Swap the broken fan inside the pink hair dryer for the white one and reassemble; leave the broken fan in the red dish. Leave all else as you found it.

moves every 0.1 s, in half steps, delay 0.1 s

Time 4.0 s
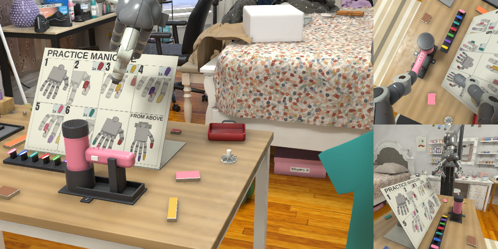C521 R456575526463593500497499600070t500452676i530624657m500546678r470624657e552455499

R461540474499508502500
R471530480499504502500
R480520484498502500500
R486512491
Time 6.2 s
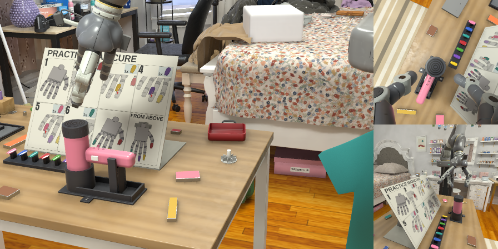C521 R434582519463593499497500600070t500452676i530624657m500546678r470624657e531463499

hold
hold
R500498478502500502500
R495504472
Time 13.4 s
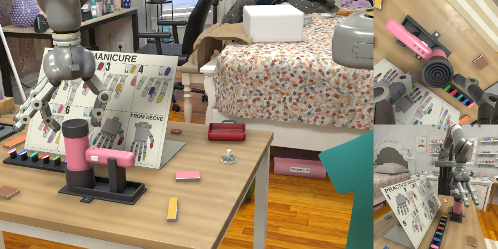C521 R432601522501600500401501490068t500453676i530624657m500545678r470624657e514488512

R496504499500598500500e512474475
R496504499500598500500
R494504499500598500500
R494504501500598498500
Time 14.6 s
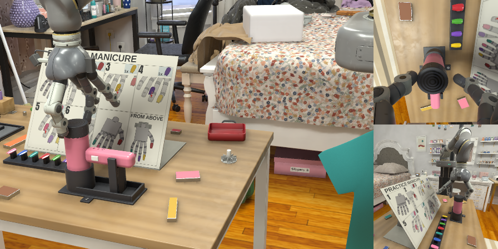C521 R432601522500600499559501581068t500453676i530624657m500544678r470624657e514495497

R493504497500518500500
hold
hold
Rt500501499
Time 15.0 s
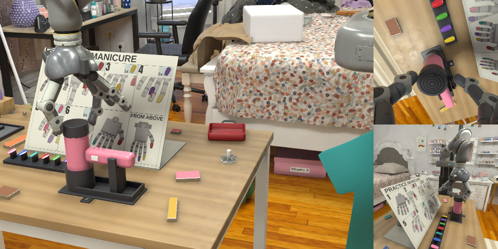C521 R432601521499600499571501570068t500453676i530624657m500544678r470624657e514495496

Rt500501500m500496501
Rm500495501
R494504501500498500500t500499500m500495500
Rt500499500m500495500
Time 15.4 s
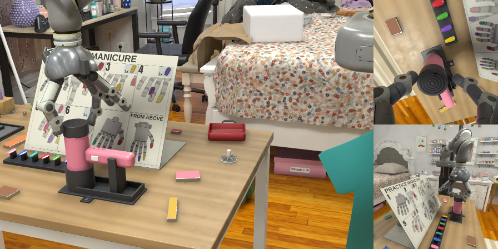C521 R432601521499600499571501571064t500454676i530624657m500541678r470624657e514495496

Rt500499500m500494500
Rt500501500m500495500
R494502501500494500500t500501500m500495500
R494502499500458500500m500495500
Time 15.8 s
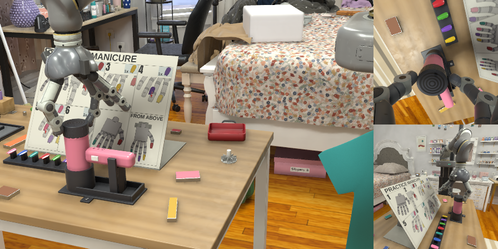C521 R432601521499600499570501572059t500453676i530624657m500535678r470624657e514495496

R494502499502420500500m500495500
R494502501502404500500m500495500e516452499
R494504501500402500500m500499500
R494504501500400502500t500511499i500497503m500486496r500497503
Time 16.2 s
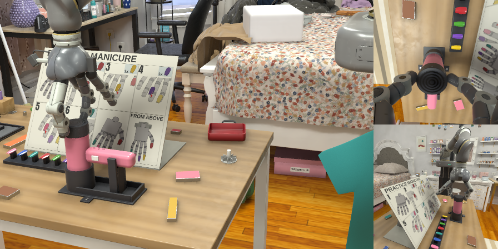C521 R432601521500600500526500596055t500453676i530624657m500531678r470624657e514493499

R494502501500400502500t500521496i500493506m500473490r500493506
R496502501500402500500t500528493i500493506m500463484
R496502501500402500500t500526494i500492506r500492506
R496504501500402500500t500526494i500492506m500461484r500492506
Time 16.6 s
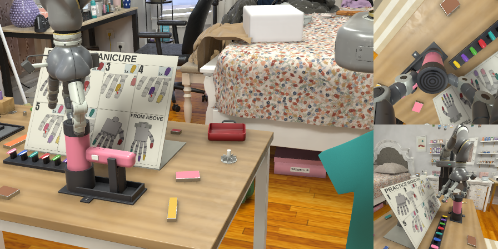C521 R431601521499600499452500587051t500456676i530619662m500530678r470619662e514490506

R498504500502402502500i500492506r500492506
R498502502502402502500i500492505r500492505
R499504504500402500500i500492505r500492505
R499504506500402498500i500493504r500492505
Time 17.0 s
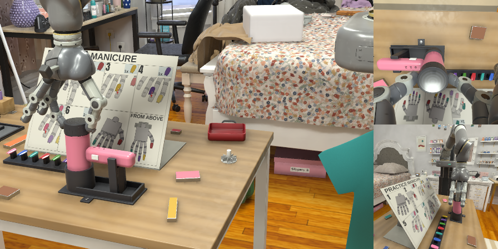C521 R431601520498600499402498520051t500456675i530608669m500530678r470609669e515486514

R498502509502402498500i500492504r500492505e515462516
R498502511502404500500
R496502511502402500500i500494503
R496502513502402498500i500494503
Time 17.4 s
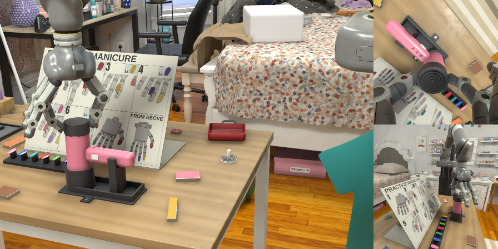C521 R432601520497600498416497446051t500456676i530600674m500530678r470600674e515485520

R495502515504402497500
R493502516504402499500
R493502516504404501500
R492502514504404501500
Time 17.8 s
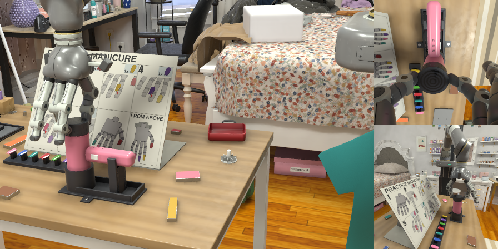C521 R432601519499600496477496403051t500457676i530595676m500531678r470600675e515486527

R490502514506402501500
R490502514506402501500
R490502514504408501500t500518496m500469489
R488502512504444501500t500506499m500489498
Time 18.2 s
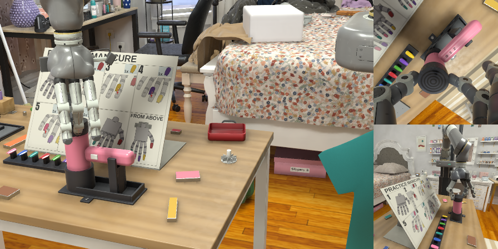C521 R432601520500600496550497413051t500457676i530595676m500532678r470600675e515488532

R488502510504482501500t500499500m500500501
Rt500497500m500501500
R489504508504510501500t500495500m500501500
R491506506504546499500t500494500m500500499
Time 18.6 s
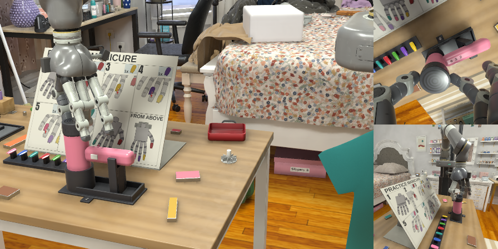C521 R432600521500600497563498423058t500457676i530595676m500538679r470600675e515488532

R493506503502582498500t500495500i500514492m500507499r500512493
R492504501500598498500t500498500i500519489m500507499r500515491e514456467
R494504499500602500500t500501500i500520488r500514491
R495504497502600498500i500517488m500502499r500509493
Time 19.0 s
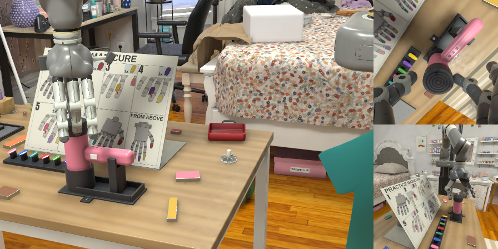C521 R432600522499600497507497400070t500452676i530609669m500546678r470611668e515486527

R495504495502598498500i500512491r500506495
R493504493500598498500r500505496
R495504493500598498500i500504497m500498500r500506495
R495502495500598498500
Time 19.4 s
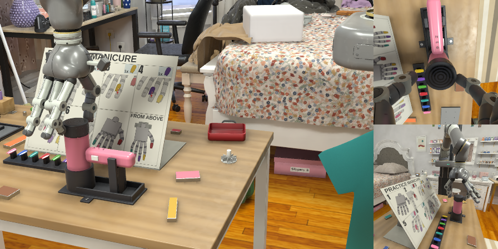C521 R431601522499600498436498423071t500453676i530624658m500547677r470616664e515486519

R497502493500598498500m500497500r500505496
R495504493500598498500i500501499r500505496
R495504495502598498500
R495504495502598498500i500502498r500505496
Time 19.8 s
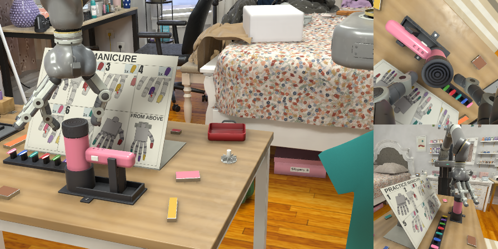C521 R432601522499600498401499490068t500453676i530623658m500544677r470621660e515486512

R495504495500598498500
R496504499500598498500
R494504501500598500500e510478478
R494506501500598500500r500502498
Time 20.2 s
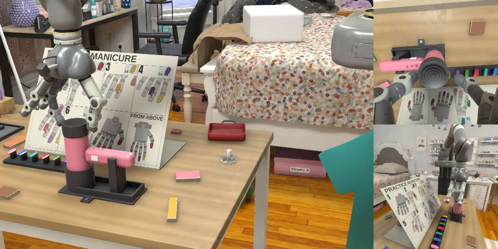C521 R432600521499600499421500562068t500453676i530623659m500544677r470623659e515487505

R494506503498598498500
R493504505498598498500
R493504507500598498500r500503497
R493506507500598498500
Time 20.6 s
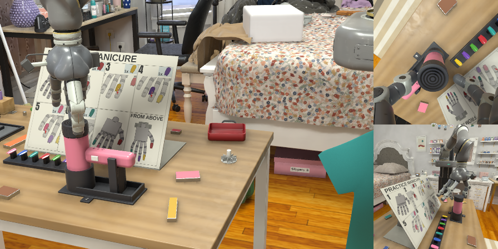C521 R432600520499600500486500599068t500453676i530623659m500544677r470623659e515491500

R492506510498598498500
R492506512498598500500
R492504510500590500500e516486452
R494504501500554498500
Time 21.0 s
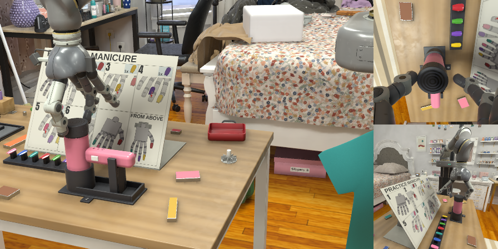C521 R432600522499600499559501581068t500453676i530623659m500544677r470623659e514495496

R493504495500518500500
R493502497502502500500m500500501
hold
hold
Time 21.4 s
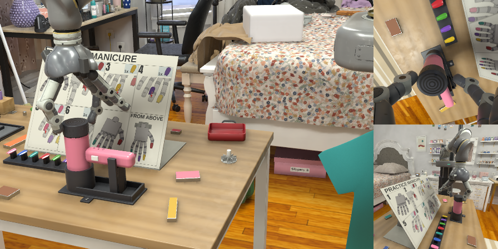C521 R432600522500600499571501570068t500453676i530623659m500544678r470623659e515496495

Rt500501501
Rt500504501i500502498m500496500r500502498
R494504501500498500500t500505500m500495500
Rt500505500m500495500
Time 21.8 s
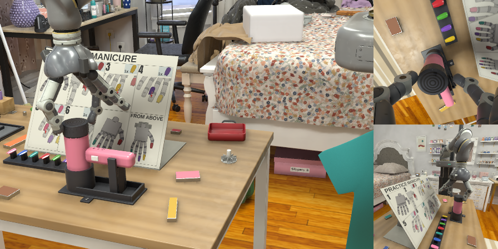C521 R432600521500600499571501571065t500455676i530622659m500543678r470622659e515496495

Rt500499500m500495500
R494504501m500494500
Rm500494500
R494504501500494500500m500494500
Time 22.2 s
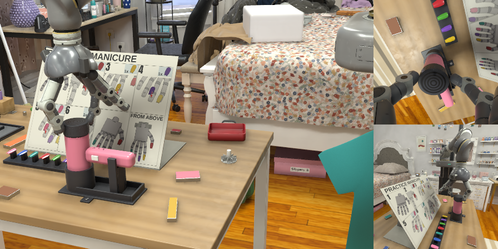C521 R432600521500600499570501571058t500455676i530622660m500537678r470622660e515496496

R494504501500458500500m500494500
R494504501500420500500m500494500
R494502501500404500500m500494500
R494502499500402500500t500507499i500502498m500493498
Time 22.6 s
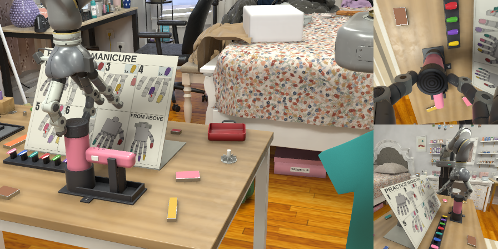C521 R432600521500600499536501593055t500453676i530622660m500531679r470622660e514493500

R496502499500402502500t500518497i500499501m500479493r500499500
R496504499500402502500t500527494i500495504m500467486r500496504
R498504498502400500500t500528493i500492506m500463484r500493506
R498504500502400500500t500528493i500491506m500461483r500493505
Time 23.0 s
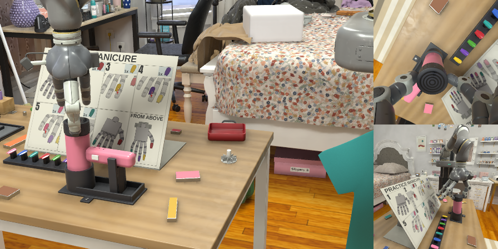C521 R431600521499600499461500592051t500456676i530618663m500530678r470617663e514489506

R498504502500402500500i500492506r500493505
R499504504500402500500i500492505r500493505
R499504506502402500500i500492505r500493504
R499504508502402498500e516458511
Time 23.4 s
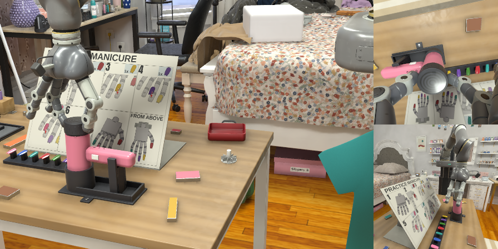C521 R431600520498600499408499538051t500456676i530608670m500530678r470609669e515487512

R500504510502402498500i500494503r500497502
R498504513502402498500i500494503r500495503
R499502514502402498500
R497502515502402498500i500495503r500497501
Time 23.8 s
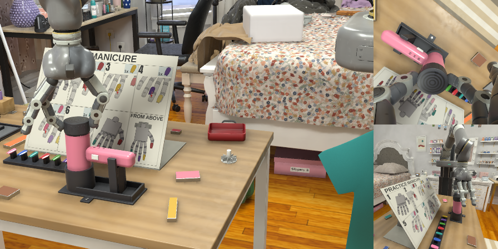C521 R432600519498600499407498463051t500456676i530600674m500530678r470603673e515485518

R495502515502402500500i500495502r500498501
R493502518504402499500
R493502516504402499500t500526493r500497501
R491502516504402499500
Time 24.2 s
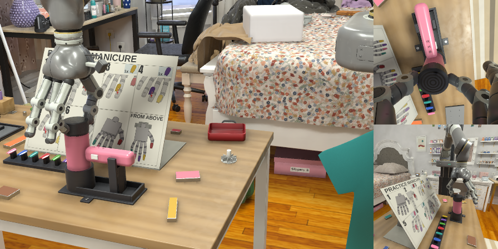C521 R432600519498600497450497414051t500457676i530595676m500531678r470601674e515485523

R491502516504402499500
R488500514506402501500r500496501
R488500512506402501500
R488500512504408501500
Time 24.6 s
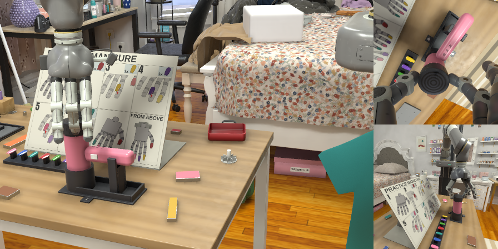C521 R432600520500600497524497403051t500458676i530595676m500532678r470597675e515486529

R488494512505444503500
R488486510
R487470508
R487454508505502503500
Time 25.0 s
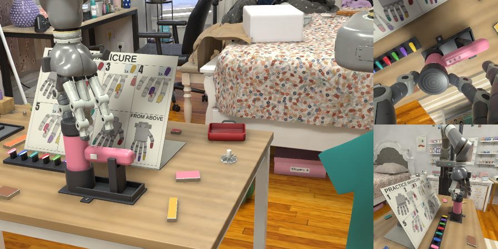C521 R432599520501600497564497423051t500458676i530595676m500532678r470594676e515486532

R491452506
R489458506
R489468504
R489478504
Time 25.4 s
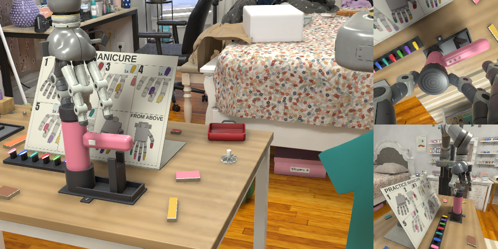C521 R432590521501600497564498423051t500458676i530595676m500532678r470594676e517482532

hold
hold
R492500499
hold
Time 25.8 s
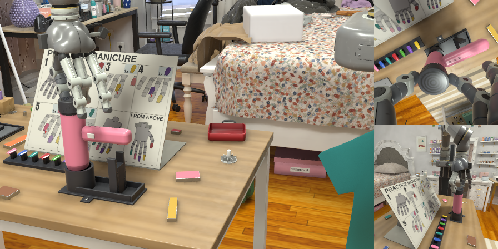C521 R432588522500600497564498423051t500458676i530595676m500532678r470594676e517481532

hold
R491502496504500501500
R493504493506500501500
R494508491509500502500
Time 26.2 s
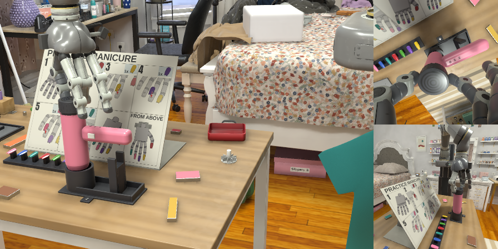C521 R432588521501600498564498423051t500458676i530595676m500532678r470594676e517481531

R496512489509500504500
R494510489509500502500
R495506493508500501500
R491504496
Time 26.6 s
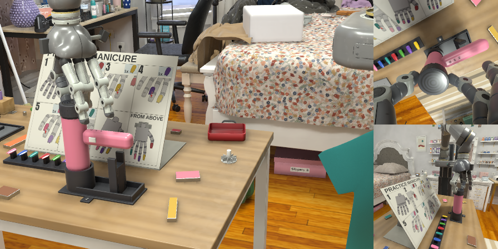C521 R433590519500600502565501424051t500458676i530595676m500532678r470594676e517480527

hold
R492502501
hold
hold
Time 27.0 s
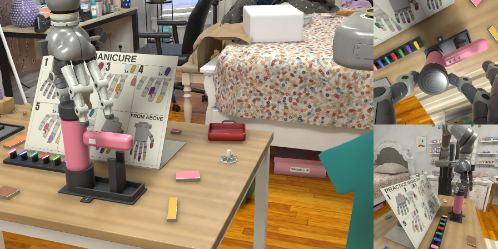C521 R433590518500600503565502424051t500458676i530595676m500532678r470594676e517480527

hold
R493502507498500502500
hold
R491504508
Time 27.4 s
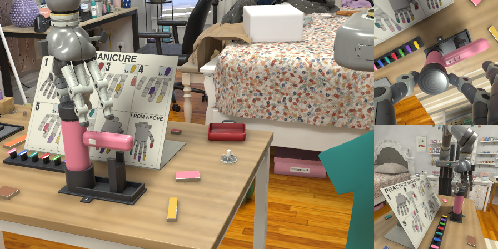C521 R433590519499600502565502424051t500458676i530595676m500532678r470594676e517480529

R491506506
R491508504
R493508503
R493508503
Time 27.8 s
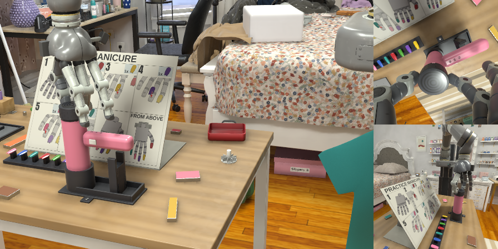C521 R433591519499600502565502424051t500458676i530595676m500532678r470594676e517481530

R492508501
R492506501
R492506501
R492506501
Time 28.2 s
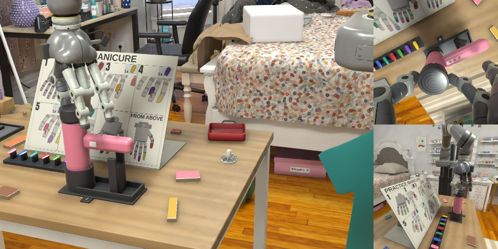C521 R433592519500600501565501424051t500458676i530595676m500532678r470594676e517481530

R492506499
R490506500
R492506499
R492506499
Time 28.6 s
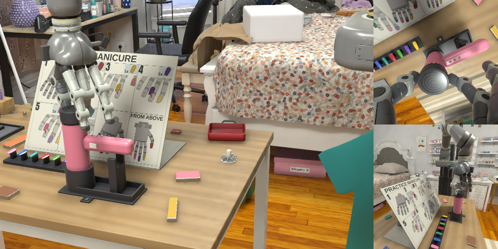C521 R433593519500600501565501424051t500458676i530595676m500532678r470594676e517482529

R492506499
R492508499502500502500
R492508499
R492508501
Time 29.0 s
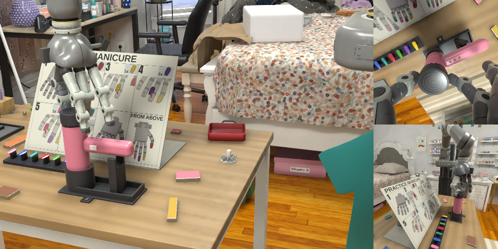C521 R433595519500600501565501424051t500458676i530595676m500532678r470594676e516483529

R492508501
R492508501
R492510501
R492512501
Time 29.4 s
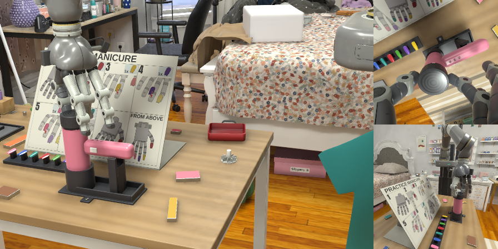C521 R433596519500600501565501424051t500458676i530595676m500532678r470594676e516483529

R492512501
R492510501
R492510501
R492510501
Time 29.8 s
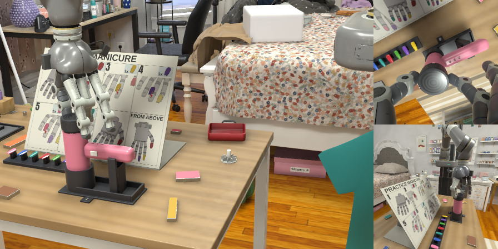C521 R433598519500600501565501424051t500458676i530595676m500532678r470594676e515485529

R490510502
R490510502
R492510501
R492508501
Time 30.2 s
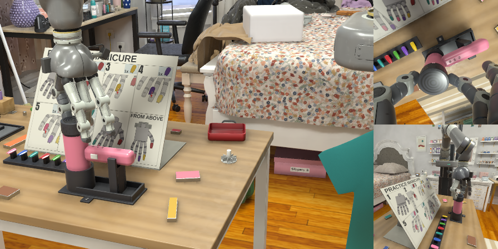C521 R433600519500600501565501424051t500458676i530595676m500532678r470594676e515486529

Re517462493
hold
hold
R494504499500500500500
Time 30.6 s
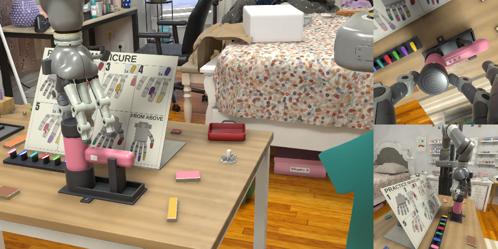C521 R433600519499600501565501424051t500458676i530595676m500532678r470594676e515486529

hold
hold
R494504499
R496504499500500500500
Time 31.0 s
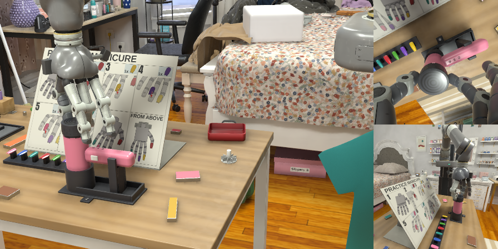C521 R433600519500600501565501424050t500458676i530595676m500532678r470594676e515486529

hold
R494504499
hold
Rt500523494m500461484
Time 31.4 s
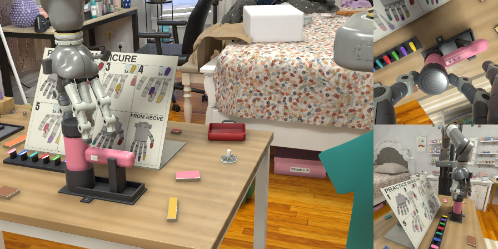C521 R433600519500600500565500424050t500458676i530595676m500532678r470594676e515486529

Rt500511498m500480494
R490502500504500501500t500499500m500500501
Rt500498500m500501500
Rt500497500m500502500
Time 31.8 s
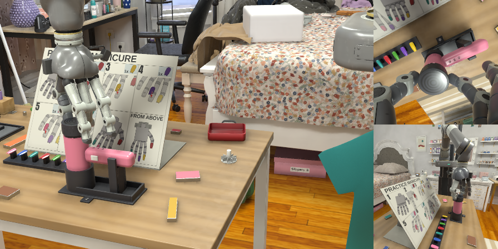C521 R433600519499600501566501424054t500457676i530595676m500534679r470594676e515485528

R489504498t500496500m500502500
R486504499498502500500t500492500i500510495m500511499r500510495
R486498499t500494500i500519489m500513499r500520489
R489488498t500497500i500520488m500513499
